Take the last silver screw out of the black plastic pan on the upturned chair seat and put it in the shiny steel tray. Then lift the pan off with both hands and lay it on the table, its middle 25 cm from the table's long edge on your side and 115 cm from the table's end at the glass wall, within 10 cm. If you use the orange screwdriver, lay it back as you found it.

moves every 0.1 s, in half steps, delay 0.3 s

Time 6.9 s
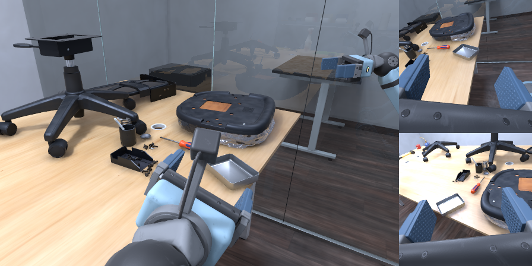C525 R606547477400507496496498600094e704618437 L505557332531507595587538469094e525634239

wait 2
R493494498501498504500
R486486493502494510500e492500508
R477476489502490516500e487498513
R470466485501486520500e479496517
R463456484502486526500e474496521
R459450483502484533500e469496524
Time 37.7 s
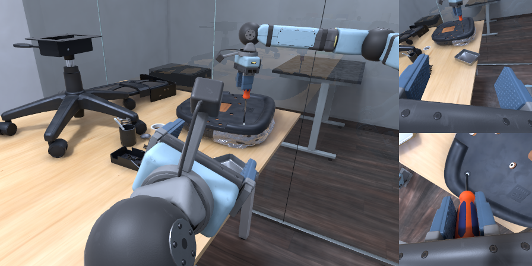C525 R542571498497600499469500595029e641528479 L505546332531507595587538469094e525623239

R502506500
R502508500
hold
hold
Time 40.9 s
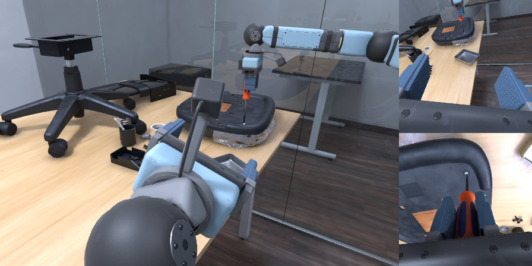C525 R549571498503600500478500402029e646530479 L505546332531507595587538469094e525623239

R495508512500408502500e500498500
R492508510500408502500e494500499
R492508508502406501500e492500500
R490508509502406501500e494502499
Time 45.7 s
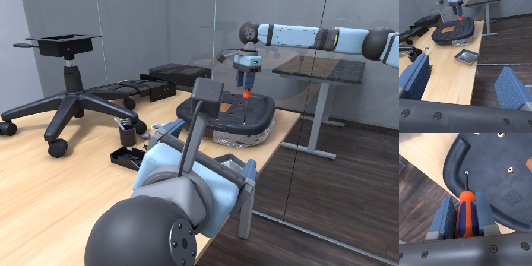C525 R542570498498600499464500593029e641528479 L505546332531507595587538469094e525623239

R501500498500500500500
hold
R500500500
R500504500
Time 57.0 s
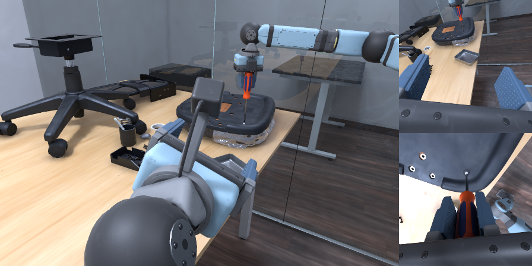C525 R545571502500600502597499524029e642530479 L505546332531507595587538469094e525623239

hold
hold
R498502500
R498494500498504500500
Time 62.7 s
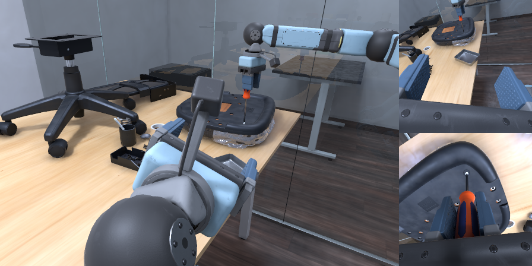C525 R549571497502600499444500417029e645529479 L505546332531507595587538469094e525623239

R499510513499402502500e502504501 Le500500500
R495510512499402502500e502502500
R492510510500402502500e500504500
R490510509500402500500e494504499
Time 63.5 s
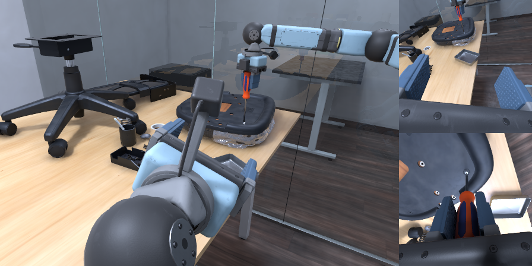C525 R547570501502600502576500435029e644530479 L505546332531507595587538469094e525623239

R487510499500406500500e494504499
R489510498498422500500e494506499
R494510499499444502500e498504500
R496510501499470502500
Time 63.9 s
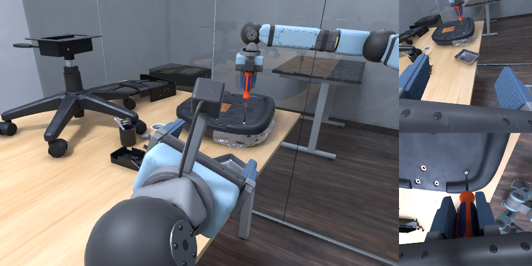C525 R545570502501600503600499503029e642529479 L505546332531507595587538469094e524623239

hold
hold
R498502500
R498494500500502502500
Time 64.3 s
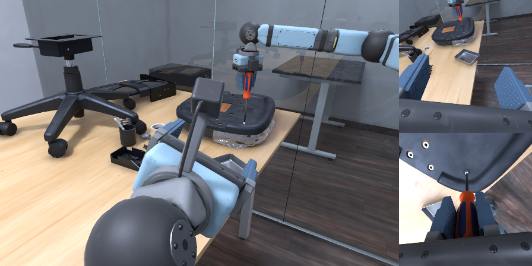C525 R544570502500600502593499536029e641530479 L505546332531507595587538469094e524623239

R502490500498520500500
R506488501498544500500
R509494502500572500500
R511500502500594500500e511498502
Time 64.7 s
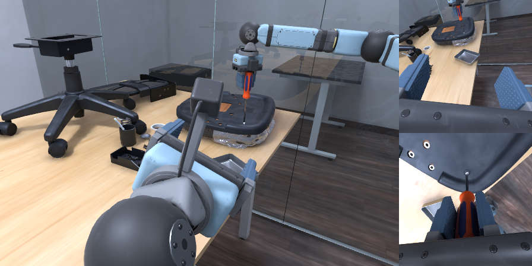C525 R544570502500600502594500534029e642529479 L505546332531507595587538469094e524623239

R512500497500602500500e513496501
R511500495500604500500e506492501
R509500494500602500500
R508498492500602500500
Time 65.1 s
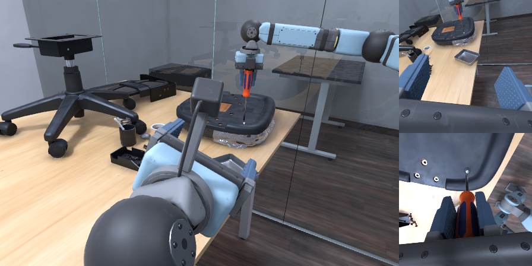C525 R546569502501600502597500475029e643529479 L505546332531507595587538469094e525623239

R508500490500604500500
R506500490500604500500e506498501
R503500489500604498500e502494500
R501500487500604500500e500494500
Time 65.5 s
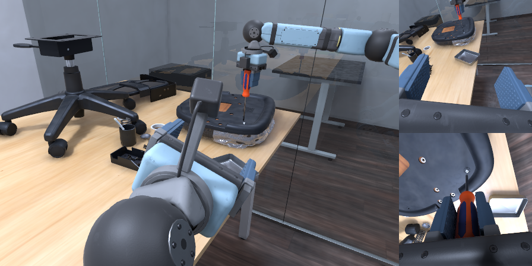C525 R548569501502600501551500414029e645529479 L505546332531507595587538469094e524623239

R497502488500604500500
R495500489500604500500
R493500489500604500500
R492500492500604500500e496492499
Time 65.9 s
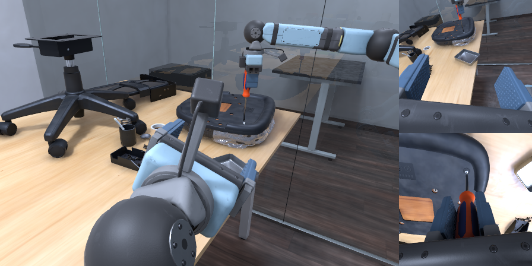C525 R549569498502600500474500404029e645528479 L505546332531507595587538469094e524623239

R490500494500604500500
R488498495500604502500
R489500497500602502500
R489500498500604500500e489494498
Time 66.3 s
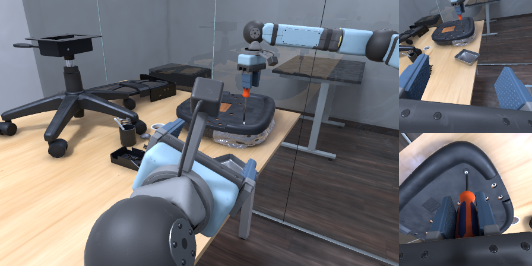C525 R547569496502600498412501452029e644528479 L505546332531507595587538469094e525623239

R488500501500604500500e489492498
R489498505502604500500e489494498
R492500508502604500500e496500499
R492502508500600502500e492500500
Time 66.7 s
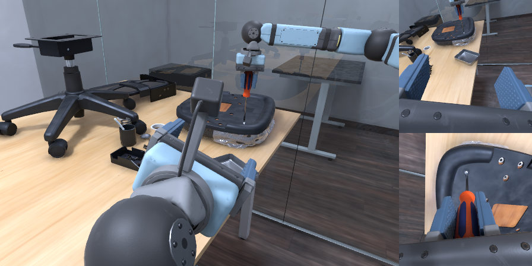C525 R544569496500600498404500528029e643528479 L505546332531507595587538469094e524623239

R493502506500580502500e494496499
R497500505500558500500e496496499
R499498502500532500500
hold
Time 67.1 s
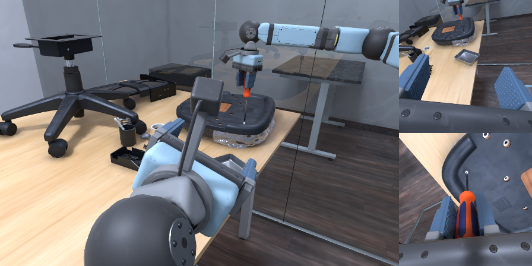C525 R542570497498600499450500587029e641527479 L505546332531507595587538469094e525623239

hold
R500502502
R500508502
R500510500
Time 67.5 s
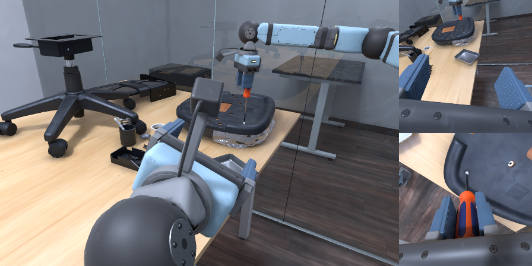C525 R542569498498600500469500595029e641527479 L505546332531507595587538469094e524623239

R500510500
R500510500
R500510500498498500500
R502510500498480500500
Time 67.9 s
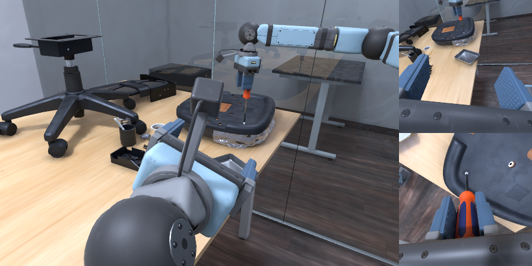C525 R542570498498600500468500595029e641527479 L505546332531507595587538469094e524623239

R503510497498458500500
R505510495500432498500
R506510492500412498500e504502501
R509510494500404498500e506500501
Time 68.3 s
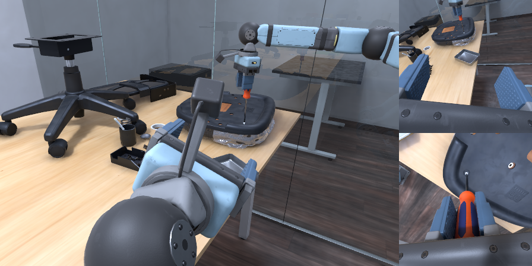C525 R542570498498600500459500591029e642528479 L505546332531507595587538469094e524623239

R512510497500404500500e509504502
R510510500498402500500e509506502
R511510502500402498500e511506502
R511510503500402500500e511508502
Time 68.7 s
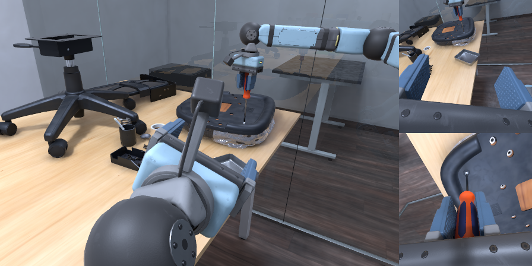C525 R544570496499600499412500547029e643528479 L505546332531507595587538469094e524623239

R512510505500402500500e513506501
R510510508500402500500e506500501
R508510508500402500500
R507510511500402502500
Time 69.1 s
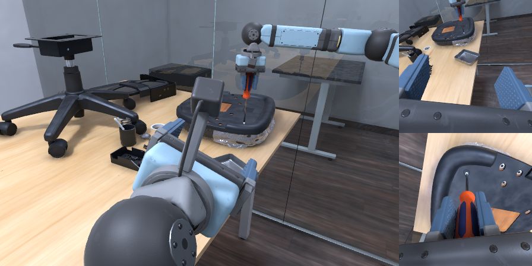C525 R546570496501600498403500476029e645529479 L505546332531507595587538469094e525623239

R505510511500402502500
R503510512500402502500e504504501
R501510512500404502500e500496500
R499510513500404502500
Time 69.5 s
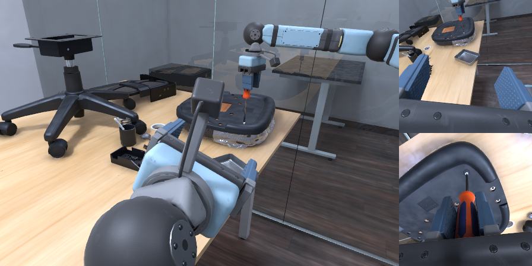C525 R548570497502600498444500417029e645530479 L505546332531507595587538469094e525623239

R495510514500402502500
R493510512500402502500
R492510510500402502500e500502500
R490510511500402502500e500502500
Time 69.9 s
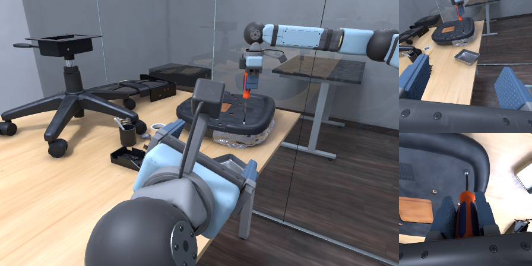C525 R549570500503600500513500401029e645529479 L505546332531507595587538469094e524623239

R490510509499402502500e494502499
R489510507499402502500e496502499 Le498502500
R486510503499402502500e494504499
R486510501499402502500e492502500
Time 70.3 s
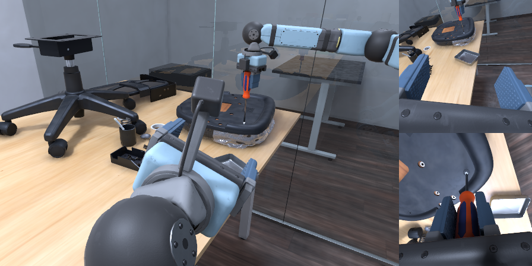C525 R547570502503600502576499435029e643529479 L505546332531507595587538469094e524623239

R487510499499406502500e498508500
R489510498499422502500e498506500
R494510499499444502500e500504500
R496510499499470502500
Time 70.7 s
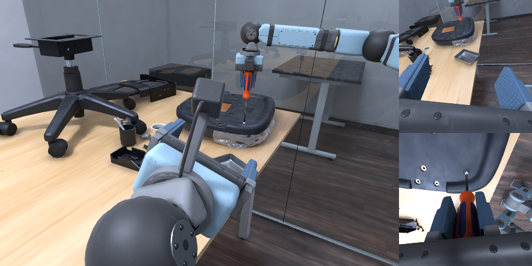C525 R545570502501600503600499503029e642529479 L505546332531507595587538469094e525623239

hold
R498510500
hold
hold
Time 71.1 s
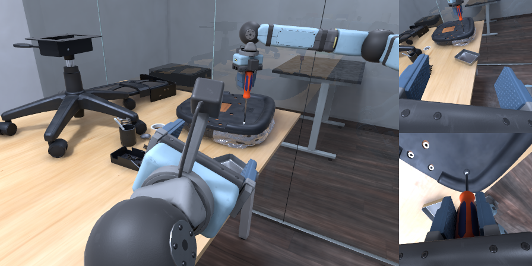C525 R544570502500600503593499536029e641530479 L505546332531507595587538469094e525623239

hold
R498502500
R498494500499502502500
R502490501498520500500
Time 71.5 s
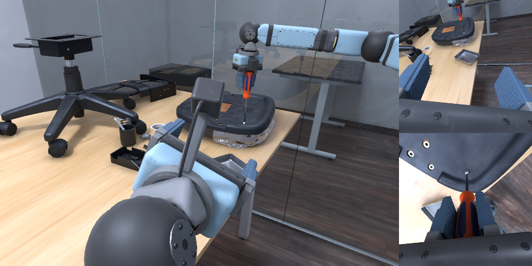C525 R544570502500600503593499536029e641530479 L505546332531507595587538469094e525623239

R506488501500546500500
R508492500500572500500
R510498500500592500500e506492501
R512502499500602500500
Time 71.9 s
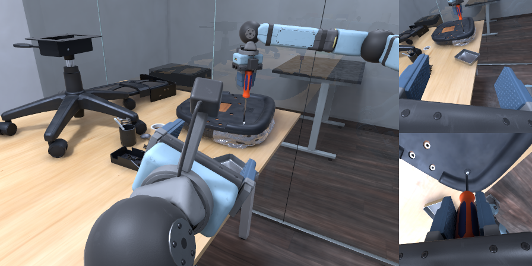C525 R544569502500600502597500526029e642529479 L505546332531507595587538469094e525623239

R512498497500604500500
R511500493500602500500
R508502492500602500500e504494501
R506500490500604500500
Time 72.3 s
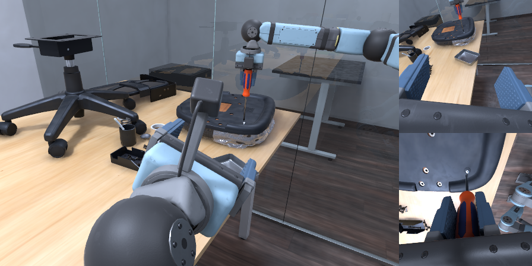C525 R547568502501600502590500456029e644529479 L505546332531507595587538469094e524623239

R505498488500604500500
R503500489500604500500
R502502489500604500500e500494500
R497500488500604500500e502494500
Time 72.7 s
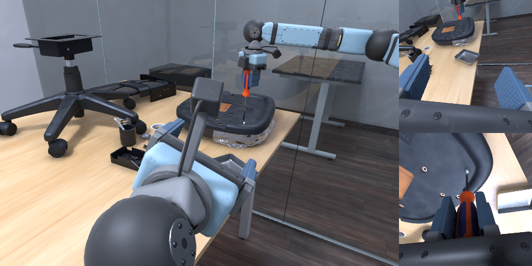C525 R548568500502600501532500405029e645529479 L505546332531507595587538469094e524623239

R495498489500604500500e500500500
R493500489498602500500e494496499
R492502492498602500500e496496499
R490500494500604500500e496498499
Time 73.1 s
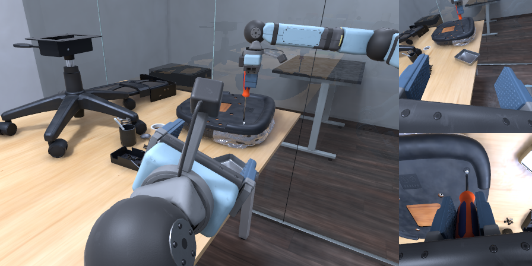C525 R548568498502600500455501411029e645528479 L505546332531507595587538469094e525623239

R490500494500604500500e494498499
R489500497500604500500e494500499
R487500499502604500500e489496498
R488500503502604500500e491496498
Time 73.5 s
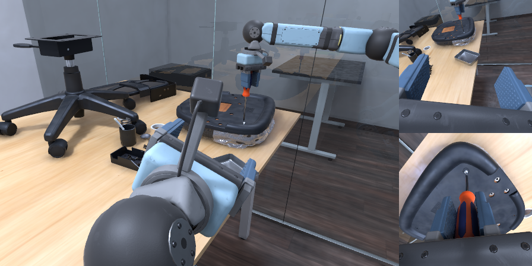C525 R546569496501600498405500470029e644528479 L505546332531507595587538469094e525623239

R489498505500604500500e491496498
R491498506500604502500
R492500508500600502500
R494500508500582500500
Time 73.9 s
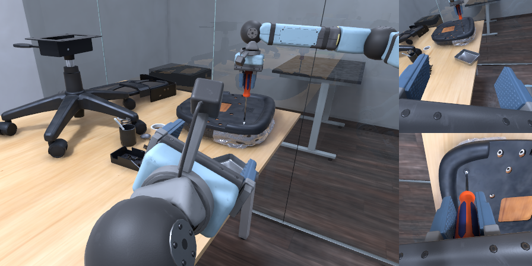C525 R544569496500600498412500547029e642527479 L505546332531507595587538469094e524623239

R497502505500558500500
R499500502502530500500
hold
R500500500500502500500
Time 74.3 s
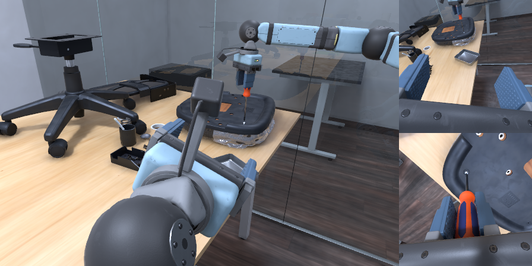C525 R542569498498600499461500592029e641528479 L505546332531507595587538469094e524623239

R500500500
hold
hold
R500504498
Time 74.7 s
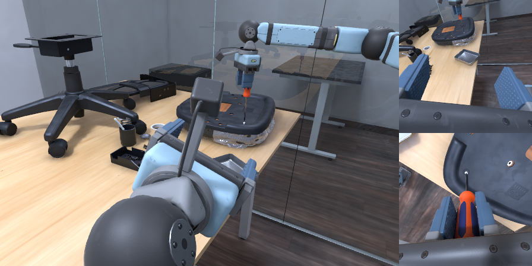C525 R542569498498600500469500595029e641528479 L505546332531507595587538469094e524623239

R500508498e500496500
R502510500
R500508500
R500510500
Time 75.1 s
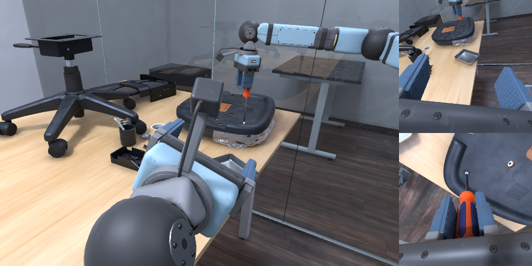C525 R542570498498600500469500595029e641527479 L505546332531507595587538469094e525623239

R500510500498496499500
R502510500498478499500
R503510497498458499500
R505510495498434500500
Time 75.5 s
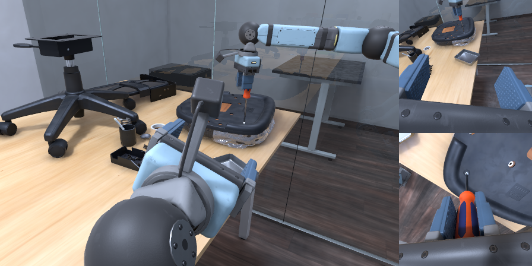C525 R542570498498600500468499595029e641527479 L505546332531507595587538469094e525623239

R507510494498414499500e508502500
R509510494498404499500e506500501
R509510496500402500500e511506502
R512510499500402500500e509504502
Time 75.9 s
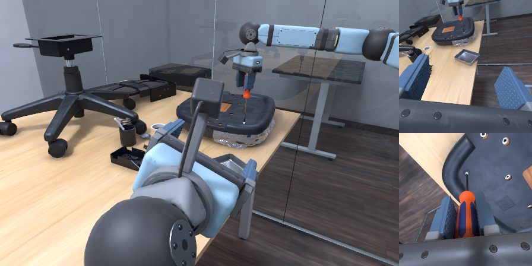C525 R543570496499600499428500570029e642528479 L505546332531507595587538469094e525623239

R511510502498402500500e513506501
R511510503500404500500e511506502
R509510504500404500500e506504501
R508510508500402500500e508504500 Le500500500
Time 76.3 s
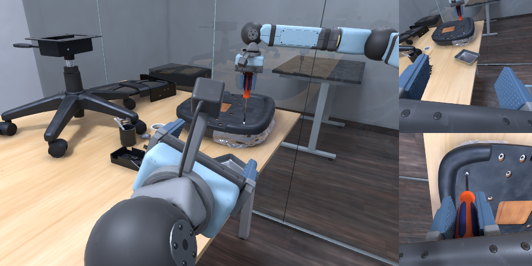C525 R545570495500600498400500503029e644528479 L505546332531507595587538469094e525623239

R508510508500402502500e509506502
R507510511499402502500e511504502
R505510511500402500500e506506501
R503510512500402500500e500500500
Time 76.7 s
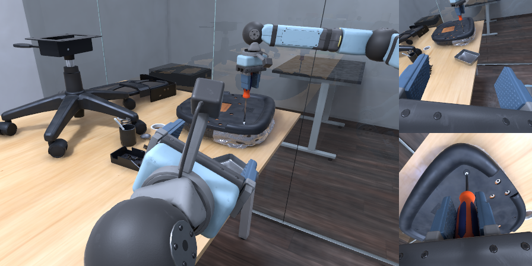C525 R548570496502600498423500436029e645529479 L505546332531507595587538469094e525623239

R501510512500404502500
R499510513499402502500
R497510513499402502500
R495510512500402502500e498502500
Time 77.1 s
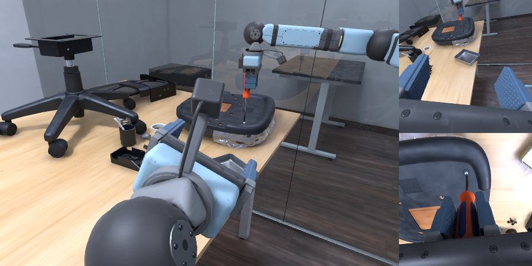C525 R549570498503600500486500401029e645529479 L505546332531507595587538469094e524623239

R492510510500402502500e500500500
R490510509499404502500e494500499
R490510509499404502500
R489510505500402502500
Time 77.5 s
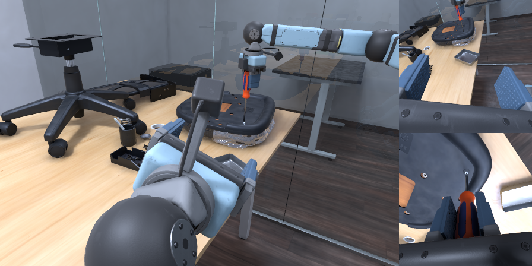C525 R548570501503600501556499417029e644529479 L505546332531507595587538469094e525623239

R486510503499402502500
R486510503499404502500e494502499
R488510501499406502500e494496499
R489510498499422502500
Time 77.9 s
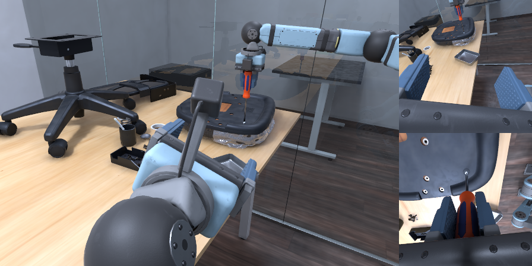C525 R546570502502600502597499476029e643530479 L505546332531507595587538469094e524623239

R491510498499446502500
R496510499499470502500
hold
R498510500
